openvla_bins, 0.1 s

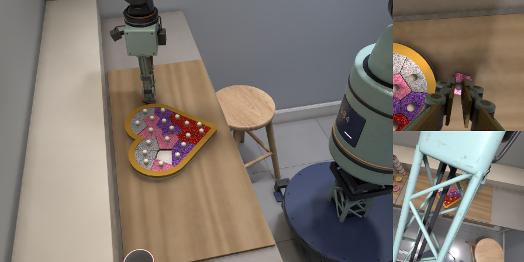R -143 -120 1185, 0 72 69, -1 -69 72, 12. Base. Camera 783, -1 -72 -70

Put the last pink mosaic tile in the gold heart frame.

128 123 122 128 128 128 0 128 128 128
